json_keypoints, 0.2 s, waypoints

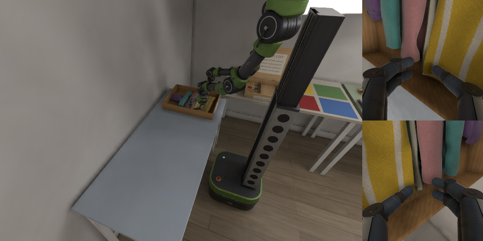R 506 -335 858, 61 0 -79, 79 0 61, 30, tips 0 -24 145, 12 23 146, -12 23 146. L 506 -87 858, 60 0 -80, -80 0 -60, 30, tips 0 24 145, 12 -23 147, -12 -23 146. Base. Camera 168 1074 1760, 27 -70 -66, -93 -36 0
{"right": {"points": [433.0, -334.8, 953.2, 486.1, -334.4, 842.7, 525.9, -334.6, 873.1], "thumb": [0.0, -24.2, 145.3], "index": [11.5, 23.3, 146.1], "middle": [-11.5, 22.7, 146.2]}, "left": {"points": [433.9, -86.7, 953.5, 486.4, -87.1, 842.8, 526.3, -87.1, 873.0], "thumb": [0.0, 23.9, 145.4], "index": [11.5, -22.9, 146.8], "middle": [-11.5, -23.4, 146.2]}, "base": [0.0, 0.0, 0.000]}

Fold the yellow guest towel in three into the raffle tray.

{"right": {"points": [425.3, -334.5, 950.1, 488.4, -334.4, 844.9, 526.0, -334.4, 880.0], "thumb": [0.0, -24.5, 145.3], "index": [11.5, 24.2, 146.5], "middle": [-11.5, 22.9, 146.1]}, "left": {"points": [425.6, -87.0, 951.2, 488.8, -86.8, 846.1, 525.6, -87.0, 880.3], "thumb": [0.0, 23.8, 145.3], "index": [11.5, -23.1, 146.9], "middle": [-11.5, -24.0, 146.2]}, "base": [-0.5, -0.6, 0.000]}
